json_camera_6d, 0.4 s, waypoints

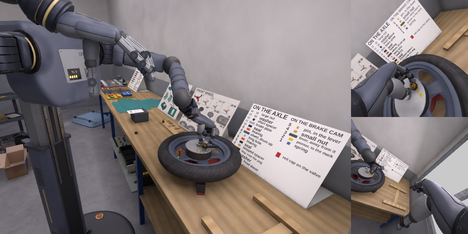R -109 -70 380, 23 89 39, 93 -32 18, 96, tips 15 -11 124, 21 103 125, 4 105 126, -13 105 122, -28 103 103. L 127 109 808, -2 94 34, -97 7 -25, 0, tips 3 -37 123, 27 -56 125, 7 -44 69, -10 -41 62, -22 -41 55. Base. Camera 523, 2 -94 -34
{"right": {"position": [-0.109, -0.070, 0.380], "rotation": [-0.283, -0.325, 0.903, 0.931, -0.318, 0.177], "gripper": 0.096, "thumb": [0.015, -0.011, 0.124], "index": [0.021, 0.103, 0.125], "middle": [0.004, 0.105, 0.126], "ring": [-0.013, 0.105, 0.122], "little": [-0.028, 0.103, 0.103]}, "left": {"position": [0.127, 0.109, 0.808], "rotation": [0.254, 0.332, -0.908, -0.967, 0.070, -0.245], "gripper": 0.000, "thumb": [0.003, -0.037, 0.123], "index": [0.027, -0.056, 0.125], "middle": [0.007, -0.044, 0.069], "ring": [-0.010, -0.041, 0.062], "little": [-0.022, -0.041, 0.055]}, "base": [0.000, 0.000, 0.000]}

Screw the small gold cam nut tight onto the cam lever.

{"right": {"position": [-0.109, -0.070, 0.380], "rotation": [-0.283, -0.325, 0.903, 0.931, -0.318, 0.177], "gripper": 0.096, "thumb": [0.015, -0.011, 0.123], "index": [0.021, 0.105, 0.125], "middle": [0.004, 0.105, 0.126], "ring": [-0.013, 0.106, 0.122], "little": [-0.027, 0.103, 0.103]}, "left": {"position": [0.127, 0.109, 0.808], "rotation": [0.254, 0.332, -0.909, -0.967, 0.069, -0.245], "gripper": 0.009, "thumb": [0.016, -0.030, 0.123], "index": [0.015, -0.061, 0.125], "middle": [0.007, -0.044, 0.068], "ring": [-0.010, -0.041, 0.062], "little": [-0.022, -0.041, 0.055]}, "base": [0.000, 0.000, 0.000]}
